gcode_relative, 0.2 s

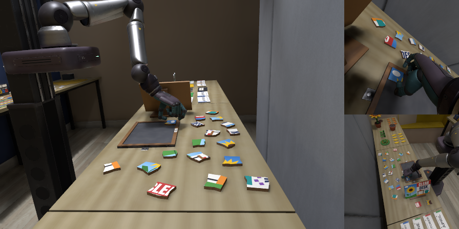R 454 67 22, 0 0 -100, 100 -7 0, 29, tips 16 16 108, 16 78 110, 6 44 74, -10 41 66, -21 39 60. Base. Camera 580 -870 319, -13 95 -27, 99 11 -7

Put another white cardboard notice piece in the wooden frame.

G91 G1 X24.5 Y-40.7 Z4.8 A0.0 B0.0 C0.0 S34.5
